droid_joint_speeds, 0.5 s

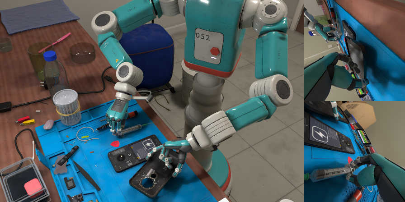R joints 70 51 -86 107 19 -54 75, 425 -133 16, 21 4 -98, 97 7 21, 10, tips 10 20 82, 16 38 82, 4 41 83, -7 28 38, -14 27 35. L joints 57 22 -46 69 74 -49 -100, 491 42 32, 73 -10 -68, 21 97 9, 39, tips 11 -6 82, 13 -23 71, 3 -85 79, -6 -20 52, -12 -21 48. Torso joints 259. Camera 867 194 608, -67 -34 -66, -45 89 0

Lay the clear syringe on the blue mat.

[0.00, 0.00, 0.00, -0.07, 0.03, 0.07, -0.04, 1.00, 0.003, 0.005, -0.002, -0.002, -0.003, -0.001, 0.000, 0.000, 0.000, 0.000, 0.000, 0.000, 0.000, 0.000, 0.000, 0.00, 0.00, 0.00, -0.01, 0.01, 0.00, -0.01, 0.62, 0.000, 0.000, 0.000, 0.000, 0.000, 0.000, 0.000, 0.000, 0.000, 0.000, 0.000, 0.000, 0.000, 0.000, 0.000, 0.000]
